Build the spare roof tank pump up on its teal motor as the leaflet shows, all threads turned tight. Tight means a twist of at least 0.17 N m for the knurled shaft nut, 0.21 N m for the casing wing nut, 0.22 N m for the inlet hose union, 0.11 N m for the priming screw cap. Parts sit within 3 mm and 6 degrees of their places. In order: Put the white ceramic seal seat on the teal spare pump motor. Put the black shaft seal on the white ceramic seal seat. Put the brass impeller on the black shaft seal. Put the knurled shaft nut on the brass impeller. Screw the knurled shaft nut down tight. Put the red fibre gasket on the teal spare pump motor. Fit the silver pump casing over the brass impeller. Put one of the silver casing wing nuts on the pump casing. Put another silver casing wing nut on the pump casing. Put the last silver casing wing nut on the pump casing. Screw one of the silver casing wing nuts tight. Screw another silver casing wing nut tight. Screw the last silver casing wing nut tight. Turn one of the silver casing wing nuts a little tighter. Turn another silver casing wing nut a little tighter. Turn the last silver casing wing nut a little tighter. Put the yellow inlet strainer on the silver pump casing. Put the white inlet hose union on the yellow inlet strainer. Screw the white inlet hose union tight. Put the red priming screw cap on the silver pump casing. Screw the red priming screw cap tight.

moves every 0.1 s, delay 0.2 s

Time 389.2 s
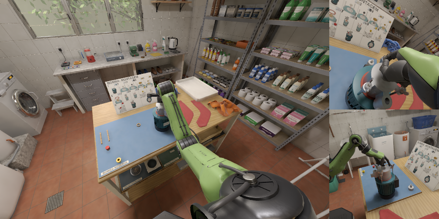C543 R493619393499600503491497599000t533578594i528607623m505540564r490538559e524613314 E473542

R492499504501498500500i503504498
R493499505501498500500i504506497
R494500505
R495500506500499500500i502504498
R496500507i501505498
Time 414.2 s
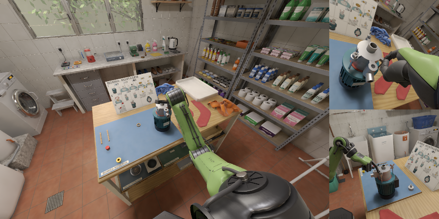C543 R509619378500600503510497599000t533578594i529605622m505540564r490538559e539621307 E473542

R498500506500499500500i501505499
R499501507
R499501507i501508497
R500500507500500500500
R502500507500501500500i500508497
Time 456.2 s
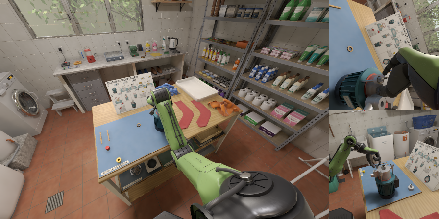C543 R487619385530590532427500569018t515524625i515570626m506543574r490540566e519620306 E473542

Rt500505500i501494500
Rt500505500i500499500
Rt500506499i500500499
Ri501492498
Rt501510497i502485496m500500497r500500497
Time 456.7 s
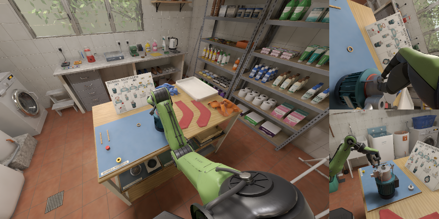C543 R487619385530590532427500568006t515532625i516563626m506544574r490540566e519620306 E473542

hold
R500500500499501501500t502508497i501490497m500500497r500500497
R501500501497506504500t502510497i501490497m500500497r500500497
R502499501494510506500t503513496i502488496m500500497r500500497
R502499502494512507500t503514495i502487495m500500497r500500497
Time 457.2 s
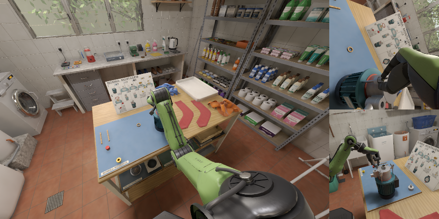C543 R487619385530590531428500570002t514534624i516559625m506544571r490540563e519620306 E473542

R502499502494512507500t503515494i502484494m500500497r500500497
R502499501494512507500t504517494i503484494m500500497
R502499502495512507500i503484494m500500497r500501498
R502499501496512507500t504517494m500500497
R502499501496512507500t504518494m500500497r500501499
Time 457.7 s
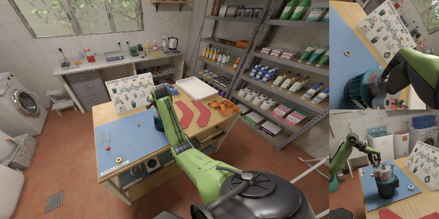C543 R487619385522596515445500583001t514535624i517558625m506544566r490540558e519617309 E473542

R502499501496512507500
R503499501497512507500t506518494i502484494m500501499r500501499
R503499501497512507500
R503500501497512507500
R503500501498513508500t507518494r499501499
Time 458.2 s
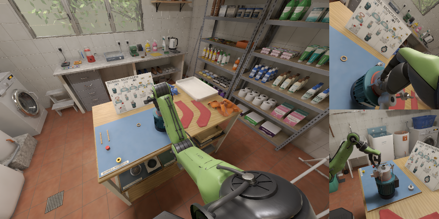C543 R487619385511599505465500594001t513535624i517558625m506545563r490542557e519616311 E473542

R503500500498512507500
hold
R502500500499502501500
hold
Rt508518493
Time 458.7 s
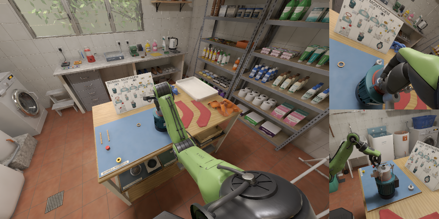C543 R487619385501600500481500598001t513535624i517558625m506545563r489543556e521615311 E473542

R501500500500501501500
R502500500500506504500
R503500500499511507500t509519493
R503500500499514509500
R503500500499514509500
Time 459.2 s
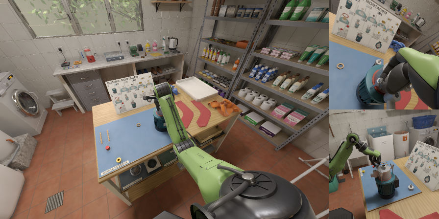C543 R487619385497600500487499599001t513535624i517558625m506545563r489543555e521616311 E473542

R503500500500514510500
R503500499500514510500t510519493
R504500499501514510500
R504500499501513510500
R503500499501508506500t512519493
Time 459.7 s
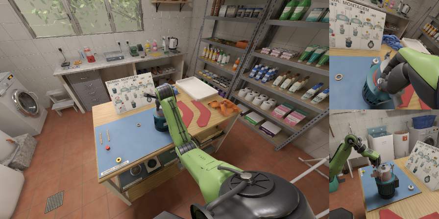C543 R488619385479598503512500599001t513535624i517558625m506545563r489543555e524618310 E473542

hold
hold
Rt508513496i500488496
Rt502504499i500497499
Rt500499500i500501500
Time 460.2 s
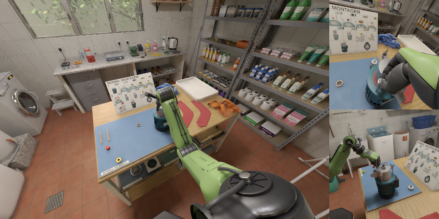C543 R488619385472596506521500598001t513535624i517558625m506545563r489543555e525619308 E473542

Rt500498500i500502500
Rt501497500i500503500
Rt501495500i499505500r500500501
Rt503488500i499513500m500499505r500498505
Rt503488500i497514499m500500506r501497506
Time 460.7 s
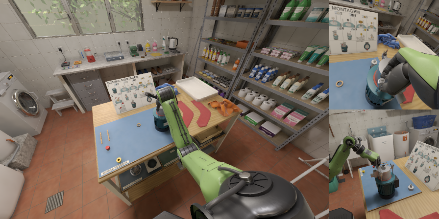C543 R488619385472596506521500598006t512532624i518561625m506545563r489543556e526619308 E473542

Rt502493500i497512499m500500506r501498507
Ri499503500m500500506r500499505
Rt500501501i500498501m500499505r500500504
hold
Rt500501500i500497500
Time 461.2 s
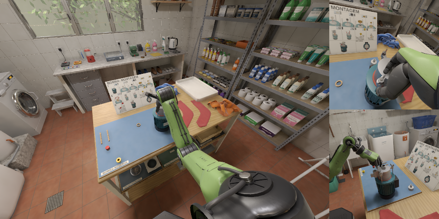C543 R488619385472596506521500598024t515521624i515575625m506544572r490540564e525619308 E473542

Ri500497500m500500501
hold
Ri500499500
hold
R499501500
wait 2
R499490500i500499500
R499481500t501505499i501494499m500500499r500500499
R498483500499497497500t501509498i501490498m500500497r500500497
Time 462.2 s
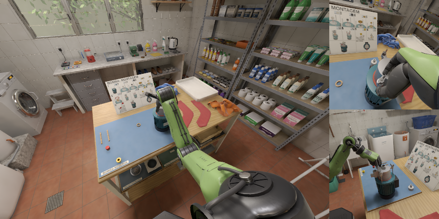C543 R488619385473596506521500598020t515522624i515572625m507543574r490540566e525619308 E473542

R499493500499493494500t500500501i500501500m499500500r500500501
R499496501499491492500m500500501
R500497501499490491500t499495501m500500502r500500502
R499496501499488491500
R499497501500488491500
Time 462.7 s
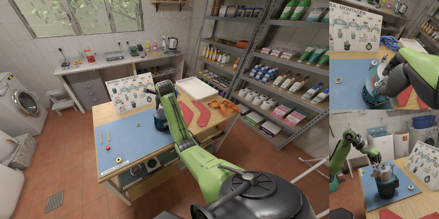C543 R488613385481598502511500599018t515524625i516570625m506543574r490540566e523615312 E473542

R499496500500488491500
R500496500500488492500
R500497500501490493500
R499497500501491494500
R499498500
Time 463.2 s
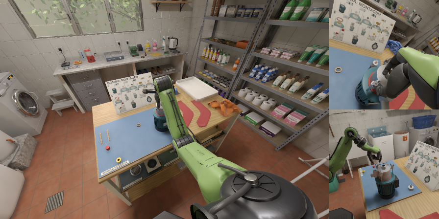C543 R489611386497600499489500599019t515523624i515571625m506543574r490540566e520612315 E473542

hold
hold
R500502500500503502500
R499504500500506504500
R499506499499508506500
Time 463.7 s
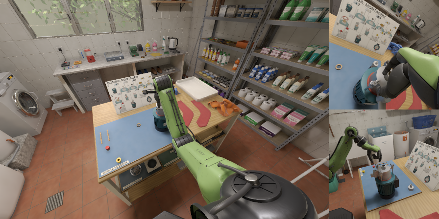C543 R489610386501600500483500599019t515523624i515571625m506543574r490540566e520611315 E473542

R499506499499509506500
R499506499500508506500
R500506500500507505500
R500510500500504503500
R500514500
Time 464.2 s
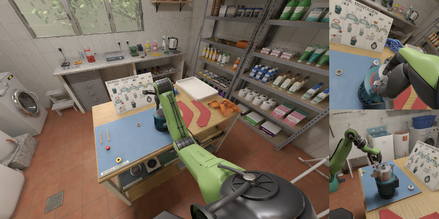C543 R488614385490599500498500600019t515523624i515571625m506543574r490540566e521614313 E473542

R500513499
R499508500
hold
R500501500
Rt500504500i499497500
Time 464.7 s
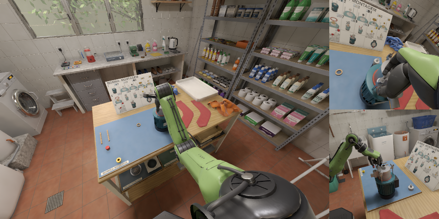C543 R488619386488599500500500600019t515523624i515571625m506543574r490540566e522616311 E473542

Rt500505500i499496500
Rt500505500i500496500
Rt500504500i500495500
Rt500504500i500495500
Rt500504500i500495500
Rt500503500i501495500
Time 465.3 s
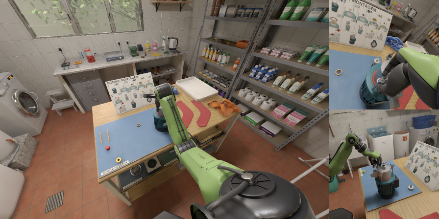C543 R488619386488599500500500600012t515528624i515567625m506543574r490540566e522617311 E473542

Rt500503500i501495500
Rt500504500i501494500
Rt500504500i499500500
Rt500504499i500495498
Rt501510497i502488496m500500497r500500497
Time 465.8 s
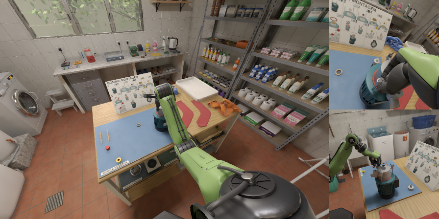C543 R488619386488599500500500600004t515533625i516561626m506543574r490540566e522617311 E473542

Rt502516494i503481493
Rt502511496i502488496m500500497r500500497
R500500500500501501500t502511496m500500497r500500497
R501500499500506504500t502512496i502489496m500500497
R502500499500511508500t502513496m500500497r500500497
R502500499501513510500i502488496m500500497r500500497
